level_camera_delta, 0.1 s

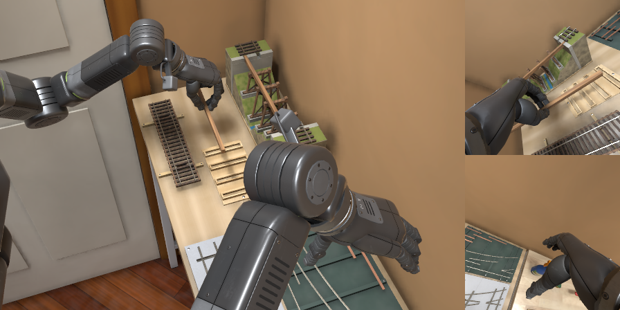R 154 604 352, 0 100 0, 99 0 15, 96, tips 15 -12 123, 21 106 124, 4 106 125, -13 107 122, -28 104 102. L -69 843 876, 0 100 4, -95 1 -31, 4, tips 15 -37 124, 23 -56 125, 6 -56 125, -9 -40 59, -20 -39 54. Base. Camera 964, -1 76 65, 100 1 0

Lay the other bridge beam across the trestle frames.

R500500500500500500500t500500500 L541481511501500499496t501490497i499505498m500505498r500500500l500500500 B500500500
